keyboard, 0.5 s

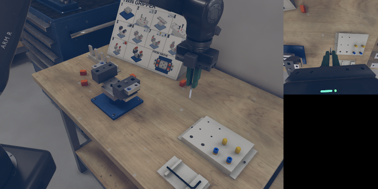R 154 411 568, 0 100 0, 77 0 -63, 9. Base. Camera 1386, 0 63 78, 100 1 0

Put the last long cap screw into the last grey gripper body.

> a81 r21 w44 q51 x9
